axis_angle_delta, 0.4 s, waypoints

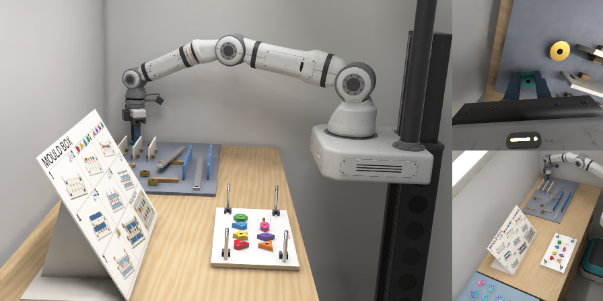R 771 -228 24, 0 0 -100, -42 91 0, 25. Base. Camera 431 1720 537, 1 -96 -27, -100 -2 4

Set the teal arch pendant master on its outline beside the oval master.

position: -1.2 2.0 5.1; gripper: 0.0
base: 0.0 0.0 0.0
